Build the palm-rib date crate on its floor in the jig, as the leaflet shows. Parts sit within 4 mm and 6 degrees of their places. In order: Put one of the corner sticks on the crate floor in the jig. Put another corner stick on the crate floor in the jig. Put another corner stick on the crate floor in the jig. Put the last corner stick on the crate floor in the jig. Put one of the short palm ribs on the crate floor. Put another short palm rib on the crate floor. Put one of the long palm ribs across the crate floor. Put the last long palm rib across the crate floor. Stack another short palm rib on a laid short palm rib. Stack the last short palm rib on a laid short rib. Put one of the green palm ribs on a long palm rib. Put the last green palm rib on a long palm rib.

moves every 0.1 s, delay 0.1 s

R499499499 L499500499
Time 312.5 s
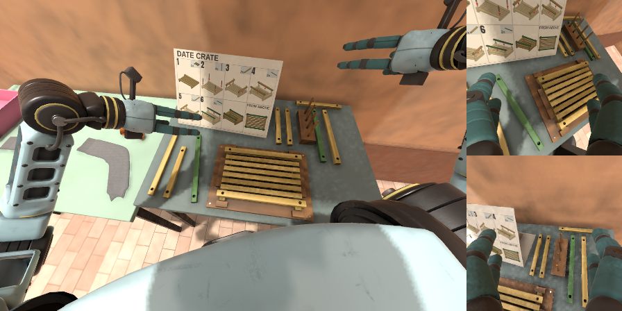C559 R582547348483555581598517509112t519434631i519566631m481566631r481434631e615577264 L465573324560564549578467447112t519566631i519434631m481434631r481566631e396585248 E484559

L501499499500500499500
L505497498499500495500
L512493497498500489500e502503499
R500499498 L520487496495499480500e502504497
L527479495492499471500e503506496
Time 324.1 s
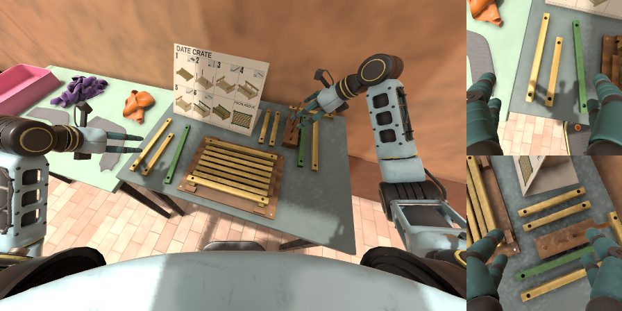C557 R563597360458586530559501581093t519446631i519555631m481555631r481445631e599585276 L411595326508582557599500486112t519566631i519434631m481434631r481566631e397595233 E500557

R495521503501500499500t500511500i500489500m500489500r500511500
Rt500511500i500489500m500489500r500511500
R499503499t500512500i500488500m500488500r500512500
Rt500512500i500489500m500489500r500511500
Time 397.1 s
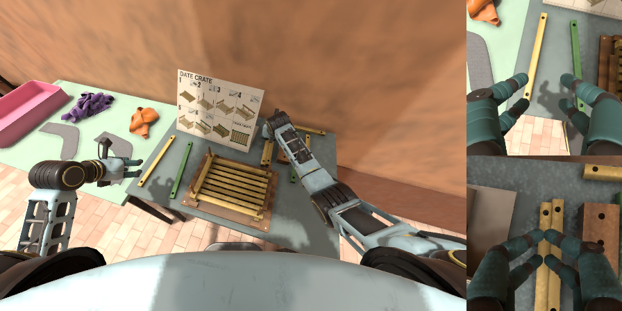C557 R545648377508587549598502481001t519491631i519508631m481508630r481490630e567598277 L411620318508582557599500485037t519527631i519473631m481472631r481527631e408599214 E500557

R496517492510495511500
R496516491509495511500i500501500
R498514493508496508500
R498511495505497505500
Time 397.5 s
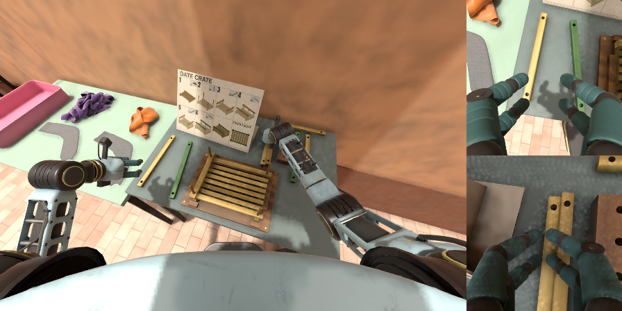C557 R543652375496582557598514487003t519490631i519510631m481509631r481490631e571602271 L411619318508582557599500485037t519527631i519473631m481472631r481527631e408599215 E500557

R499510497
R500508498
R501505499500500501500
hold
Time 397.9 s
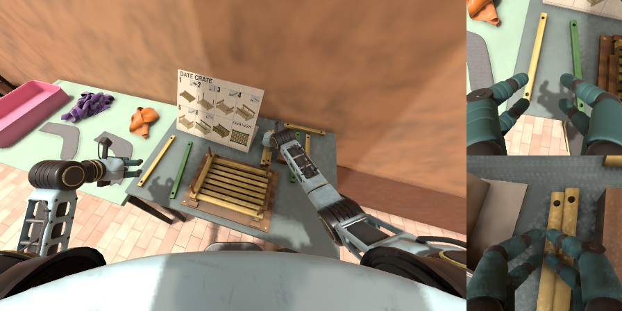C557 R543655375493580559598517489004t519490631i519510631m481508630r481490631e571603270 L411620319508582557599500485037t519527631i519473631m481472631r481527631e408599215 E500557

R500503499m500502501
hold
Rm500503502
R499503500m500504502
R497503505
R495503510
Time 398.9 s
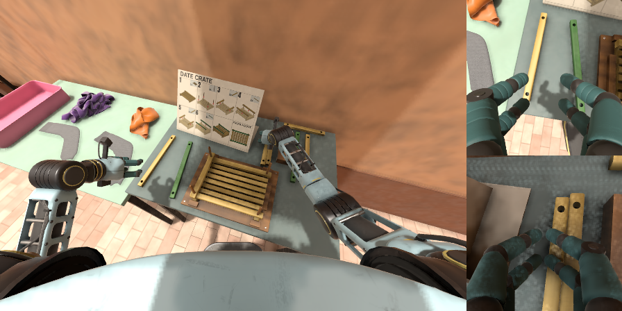C557 R541655379493581559598517488004t519490631i519510631m481507629r481490631e568600276 L411620319508582557599500485037t519527631i519473631m481472631r481527631e408599215 E500557

R495501517m500509504
R496500515m500509504
R497500510
R501497504m500506502
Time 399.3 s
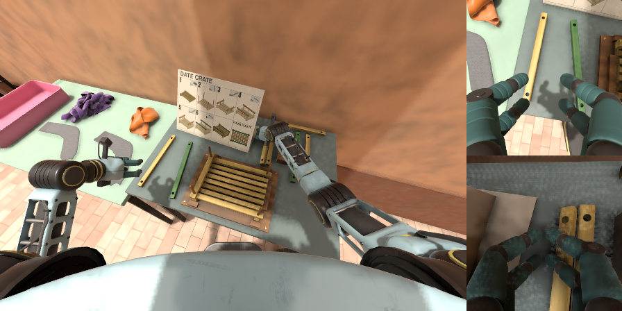C557 R539656384493581559598517488004t519490631i519510631m481512633r481490631e564597280 L411620319508582557599500485037t519527631i519473631m481472631r481527631e408599215 E500557

R506490499500500498500m500502500
R511483496499500496500m500497498
R514480494496500492500m500495498
R515481494495500489500
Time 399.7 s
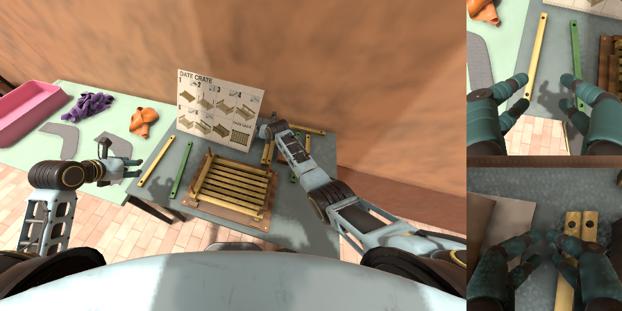C557 R541653385495581558598515488004t519490631i519510631m481514633r481490631e566597280 L411620318508582557599500485037t519527631i519473631m481472631r481527631e408599214 E500557

R513482493494500488500
R510484494495500490500
R506489495497500493500
R504494497
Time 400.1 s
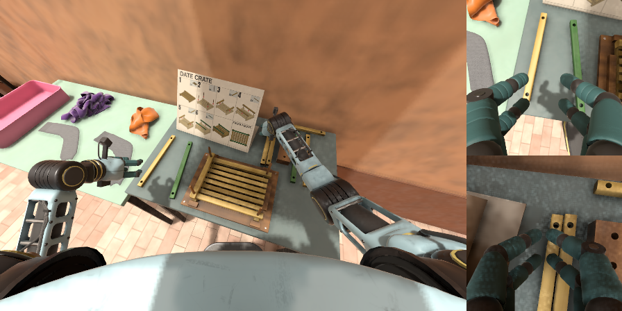C557 R545647383505584553599502488004t519490631i519510631m481511632r481490631e567596280 L411620318508582557599500485037t519527631i519473631m481472631r481527631e408599214 E500557

hold
hold
hold
R495501487499504501500e502504495
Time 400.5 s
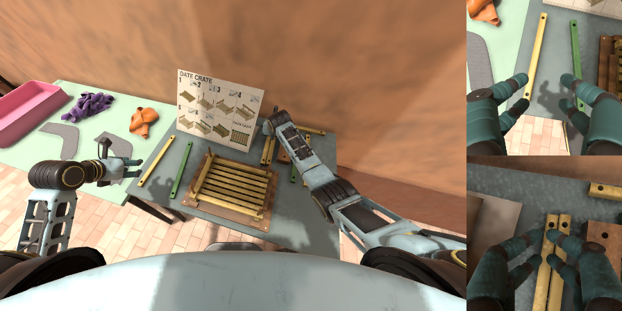C557 R545646382507585553599500488004t519490631i519510631m481510632r481490631e567596281 L411620318508582557599500485037t519527631i519473631m481472631r481527631e408599214 E500557

R490503473497509502500
R485505455496514503500
R483505445495517504500
R483507444495517504500
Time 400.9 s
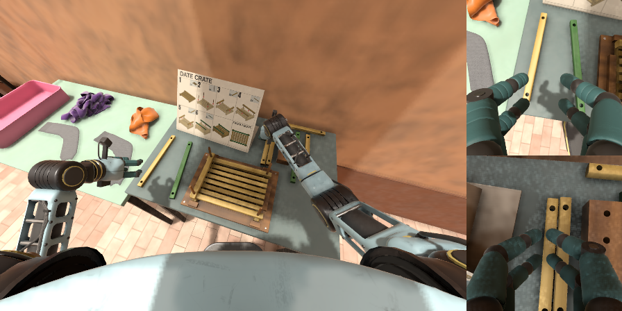C557 R541648371510587549597502476004t519490631i519510631m481510632r481490631e567601274 L411620318508582557599500485037t519527631i519473631m481472631r481527631e408599214 E500557

R485509449495515503500
R488514461496510502500
R491516472497506501500e498508484
R495513483e500504491
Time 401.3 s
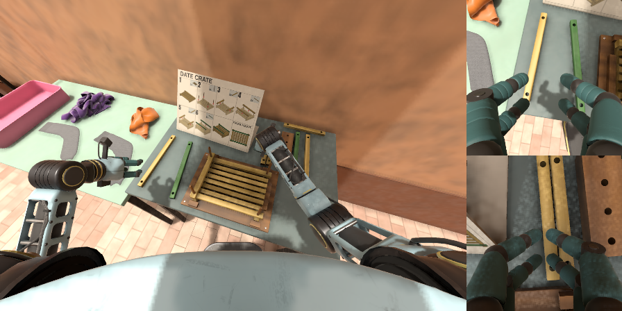C557 R537651357514589543593503463004t519490631i519510631m481510632r481490631e565606265 L411620319508582557599500485037t519527631i519473631m481472631r481527631e408599215 E500557

hold
hold
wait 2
R501503499
R501506500
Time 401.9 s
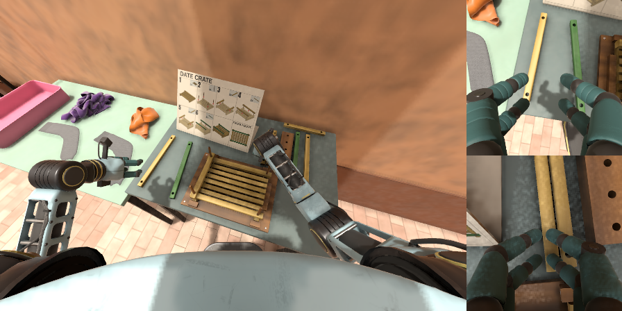C557 R536653355514589542593503462004t519490631i519510631m481510632r481490631e565606264 L411620319508582557599500485037t519527631i519473631m481472631r481527631e408599215 E500557

R502509499
R502509498
hold
R501504498
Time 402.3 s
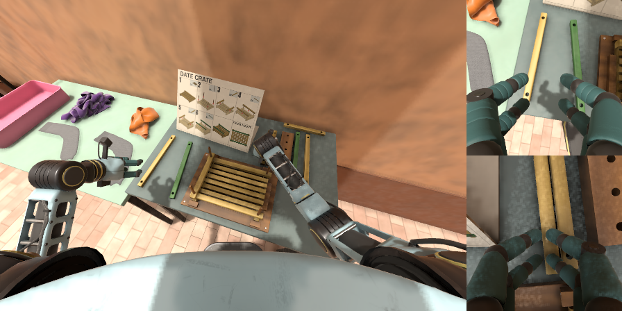C557 R537656355515589542593503462004t519490631i519510631m481509631r481490631e565606264 L411620319508582557599500485037t519527631i519473631m481472631r481527631e408599215 E500557

Rm500501500
hold
Rm500502501
hold
R500502502501499501500m500503501
R499502506502497502500m500503501
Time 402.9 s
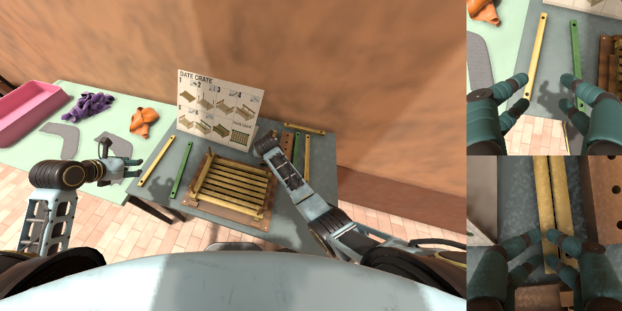C557 R537656355515589542593503462004t519490631i519510631m481509630r481490631e565606264 L411620319508582557599500485037t519527631i519473631m481472631r481527631e408599215 E500557

R497502510503495502500m500503502
R497501512503494502500
R496501513503493502500
R496502514503493503500
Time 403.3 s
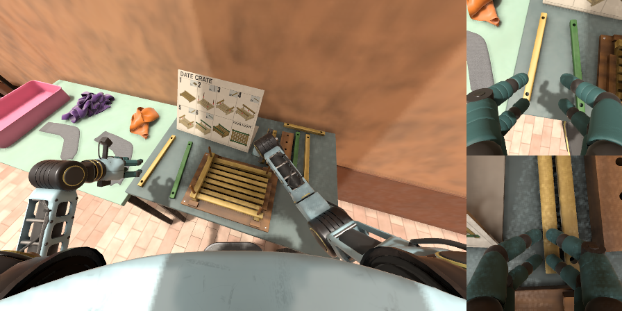C557 R535656358511589545594505467004t519490631i519510631m481510630r481490631e565606266 L411620319508582557599500485037t519527631i519473631m481472631r481527631e408599215 E500557

R496502514504493503500m500502502
R496502514504493503500
R497502511503494503500
R498502507502496502500m500503502
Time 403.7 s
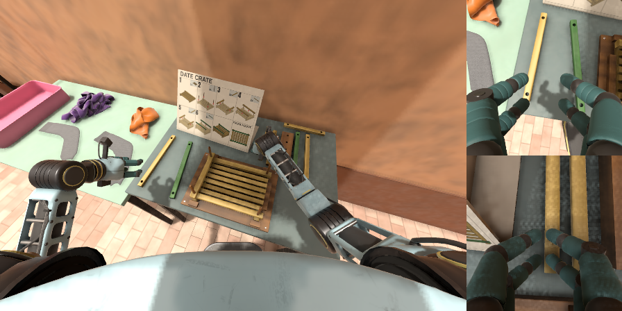C557 R534656362505587549596509475004t519490631i519510631m481509631r481490631e565605268 L411620319508582557599500485037t519527631i519473631m481472631r481527631e408599215 E500557

hold
R500502502
Rm500504502
hold
hold
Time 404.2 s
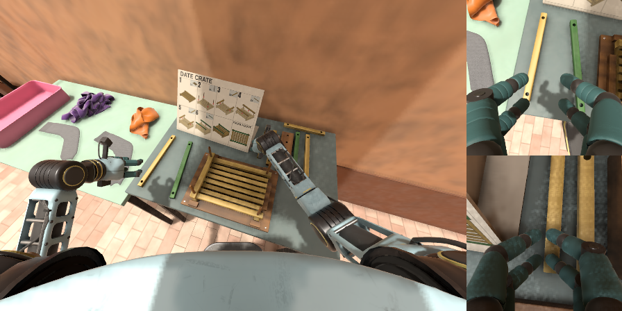C557 R533656364502587549597510477004t519490631i519510631m481509631r481490631e566605268 L411620319508582557599500485037t519527631i519473631m481472631r481527631e408599215 E500557

R505495502500501500500
R511488504500503500500
R521482511501503499500
R529481519502502497500m500500499
R529484529503501494500m500498498e507486522
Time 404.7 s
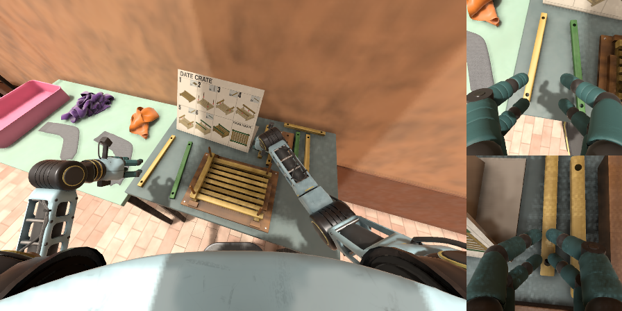C557 R538652366505587550596509475004t519490631i519510631m481512633r481490631e567604269 L411620319508582557599500485037t519527631i519473631m481472631r481527631e408599215 E500557

R525488537504500492500
R517491537504500491500
R512493532504500492500t500494500i500507500m500506500r500494500
R507495520t500488500i500513500m500512500r500488500
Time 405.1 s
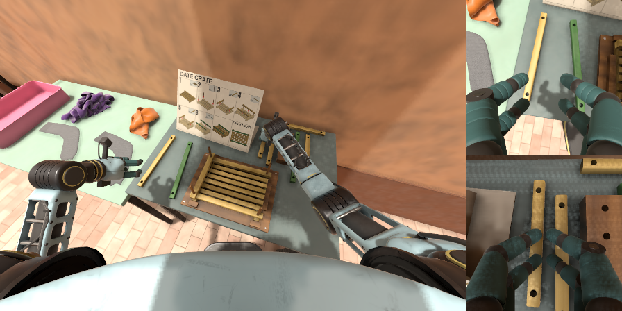C557 R545649378512584553597502475006t519489631i519511631m481511631r481489631e566598277 L411620318508582557599500485037t519527631i519473631m481472631r481527631e408599214 E500557

hold
Rt500493500
hold
hold
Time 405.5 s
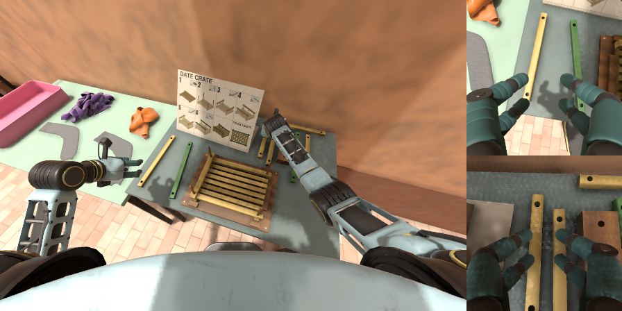C557 R546648381514583554597500475028t519478631i519522631m481522631r481478631e566597279 L411620318508582557599500485037t519527631i519473631m481472631r481527631e408599214 E500557

hold
hold
R496511505
R492523510
R489530512500499500500
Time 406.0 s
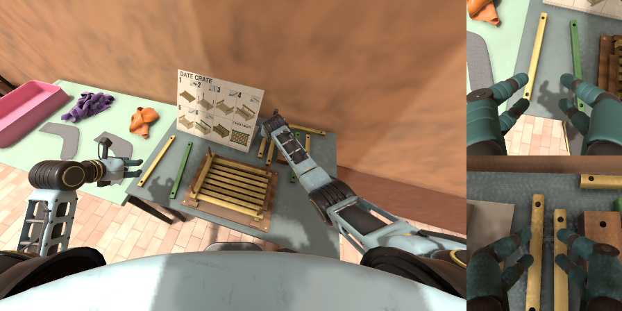C557 R545651382514583554597500475029t519478631i519523631m481522631r481478631e563596281 L411620318508582557599500485037t519527631i519473631m481472631r481527631e408599215 E500557

R489529509t500506500i500494500m500495500r500505500
R493520505t500502499i500496499m500496499r500503499
R497511501t500510497i500484495m500484495r500516495
R499504499t500504500i500496500m500496500r500504500
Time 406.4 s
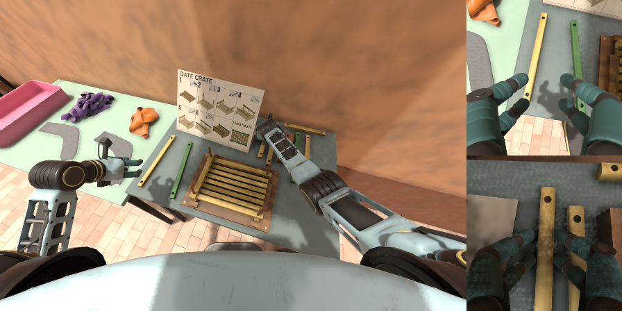C557 R542659385514583554597500475018t519482630i519517630m481518630r481482630e558592285 L411620318508582557599500485037t519527631i519473631m481472631r481527631e408599214 E500557

Ri500498501m500502501r500497501
Rt500501502i500500502
Rt500502499i500496499m500494498r500506498
Rt500512494i500481491m500478491r500522491
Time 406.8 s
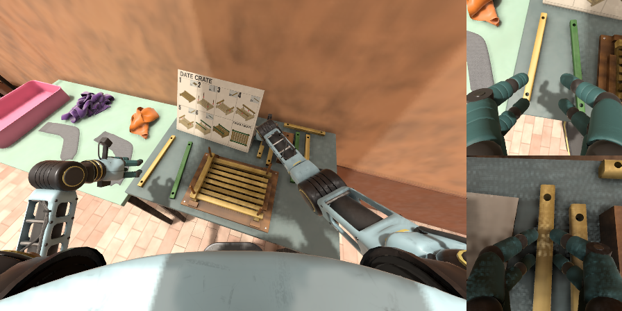C557 R542659385514583554597500475011t519486631i519513630m481518631r481481631e558592285 L411620318508582557599500485037t519527631i519473631m481472631r481527631e408599214 E500557

R501498499t500520489i500470482m500466482r500534482
R504489497t500520489i500471481m500464479r500536479
R508480495t500515492i500478485m500465479
R511474492
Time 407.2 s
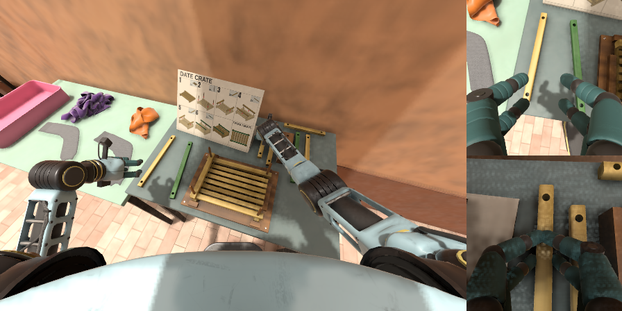C557 R543657384514583554597500476000t519493627i519503626m481516630r481484630e560594284 L411620318508582557599500485037t519527631i519473631m481472631r481527631e408599214 E500557

R511475491
R509482493
hold
hold
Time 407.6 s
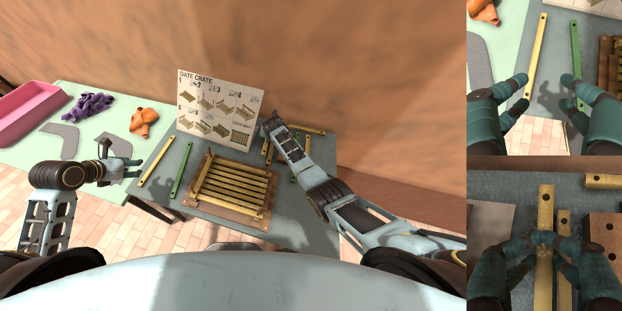C557 R545650382514583554597500476000t519493627i519503626m481516630r481484630e564596281 L411620318508582557599500485037t519527631i519473631m481472631r481527631e408599214 E500557

hold
hold
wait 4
R500487492e508503496
R499473484
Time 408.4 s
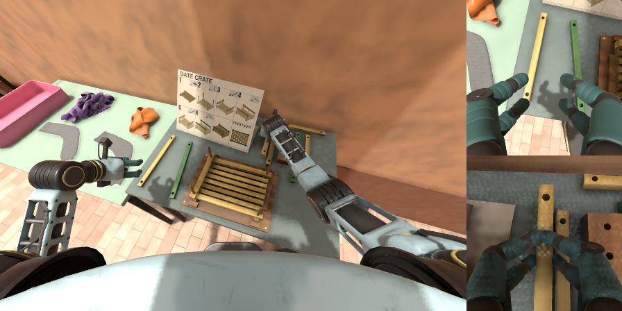C557 R545650382514583554597500475000t519493627i519503626m481516630r481484630e564596280 L411620318508582557599500485037t519527631i519473631m481472631r481527631e408599214 E500557

R499457473
R498447465
R499441460
R499440458e515507485
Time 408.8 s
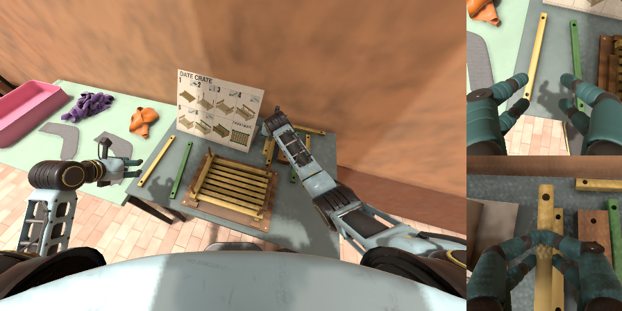C557 R544637374513583555597500476000t519493627i519503626m481516630r481484630e570601274 L411620318508582557599500485037t519527631i519473631m481472631r481527631e408599214 E500557

R498441456e513505488
R497445453499501499500e511504489
R495452446e508506486
R494461440e506508482
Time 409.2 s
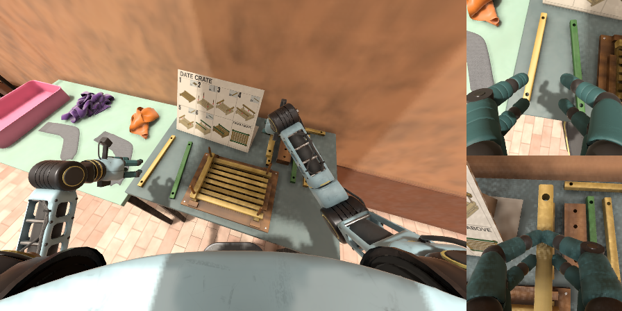C557 R543618360514582555597500476000t519493627i519503626m481516630r481484630e574603269 L411620319508582557599500485037t519527631i519473631m481472631r481527631e408599215 E500557

R492473434499501500500e505510476
R490484430e505512471
R488495429e505512466
R485505429499501500500e506511462
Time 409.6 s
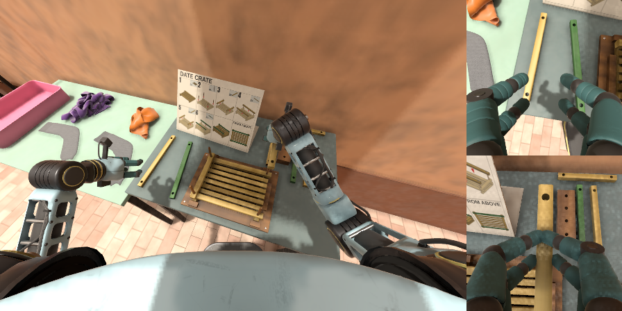C557 R541609339514582555597500475000t519493627i519503626m481516630r481484630e577606260 L411620319508582557599500485037t519527631i519473631m481472631r481527631e408599215 E500557

R483517433e507509459
R482527439e503509453
R483531451499501500500e496508452
R486529464e491506456
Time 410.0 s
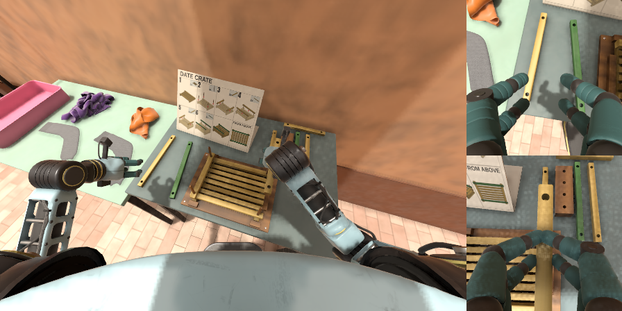C557 R535615318514582555597500475000t519493627i519503626m481516630r481484630e578609245 L411620319508582557599500485037t519527631i519473631m481472631r481527631e408599215 E500557

R490520479e491504470
R495511489
hold
hold
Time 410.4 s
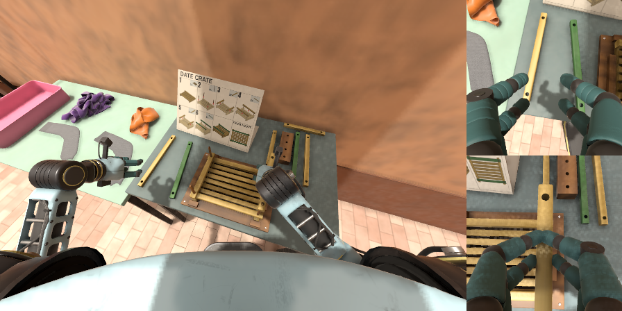C557 R532621311515583554597500474000t519493627i519503626m481516630r481484630e576610238 L411620319508582557599500485037t519527631i519473631m481472631r481527631e408599215 E500557

hold
hold
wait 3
R501503499500501500500
R501506499e495501492
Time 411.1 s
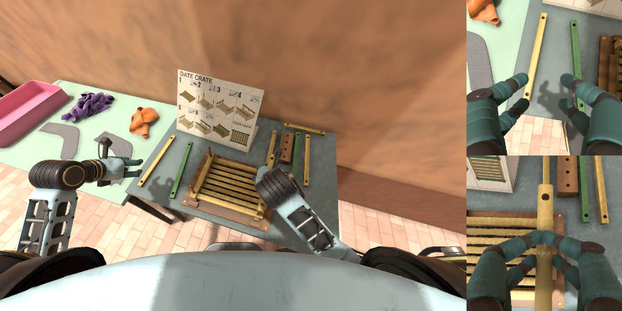C557 R532621311515583554597500474000t519493627i519503626m481516630r481484630e576610238 L411620319508582557599500485037t519527631i519473631m481472631r481527631e408599215 E500557

R501510499e494501488
R501512499e494501486
R500513499e497500488
R500515499e500499491
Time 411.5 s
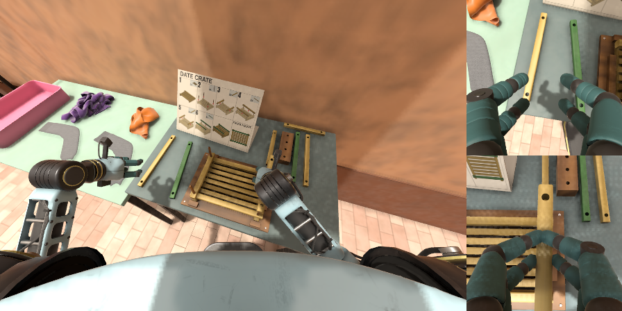C557 R532625311515583554596500473000t519493627i519503626m481516630r481484630e575611234 L411620319508582557599500485037t519527631i519473631m481472631r481527631e408599215 E500557

R500517499e504498492
R501521499e506498492
R501528498e507498491
R501533498e507498491
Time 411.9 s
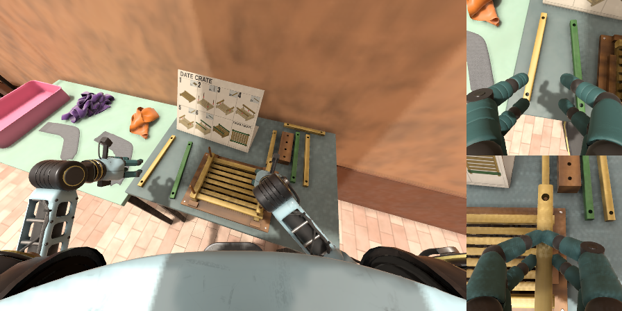C557 R532631311515583554596500473000t519493627i519503626m481516630r481484630e576610231 L411620319508582557599500485037t519527631i519473631m481472631r481527631e408599215 E500557

R501536498e507498491
R501535499e506497493
R501531499e505498494
R501524499
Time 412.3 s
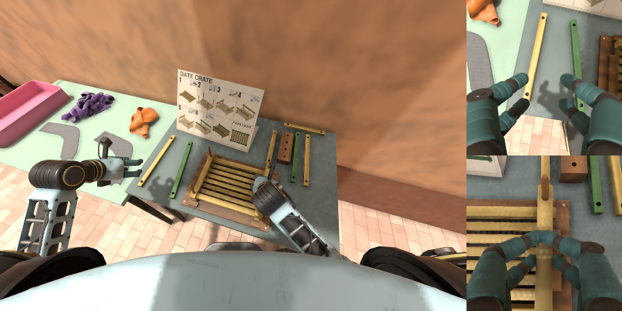C557 R532642311516583554596499473000t519493627i519503626m481516630r481484630e578609229 L411620319508582557599500485037t519527631i519473631m481472631r481527631e408599215 E500557

R501515498
hold
R500502499
hold
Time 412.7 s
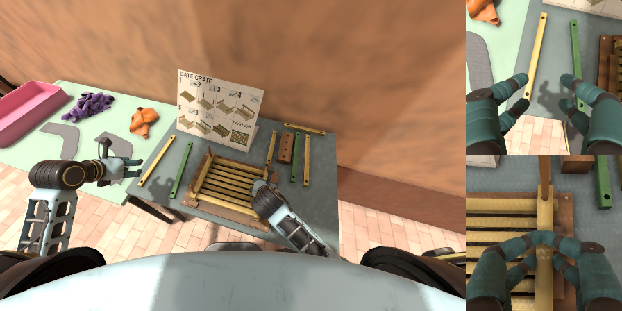C557 R532647311515583554596500473000t519493627i519503626m481516630r481484630e578609228 L411620319508582557599500485037t519527631i519473631m481472631r481527631e408599215 E500557

hold
hold
hold
hold
R500499500r500534480
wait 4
Rt500514493i500480487m500467481r500533481
Rt500504498i500491495m500478490r500522490
R500500499t500489503i500511503m500499499r500502499
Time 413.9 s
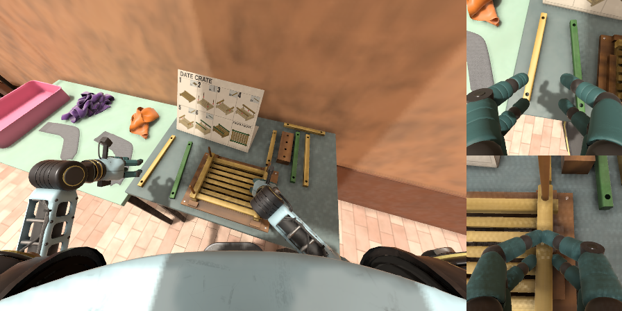C557 R532647311515583554596500473000t519493627i519503626m481516630r481484630e578609228 L411620319508582557599500485037t519527631i519473631m481472631r481527631e408599215 E500557

Rt500481504i500523505m500510501r500490501
Rt500482504i500523505m500512501r500488501
Rm500512501r500488501
Rt500496500m500505500r500494500
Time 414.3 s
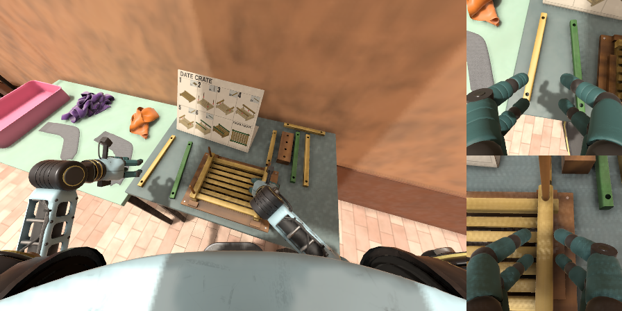C557 R532647311515583554596500473034t519474632i519524631m481526631r481474631e578609228 L411620319508582557599500485037t519527631i519473631m481472631r481527631e408599215 E500557

Ri500503500r500499500
R501496500
R500484501m500499500
R500470502
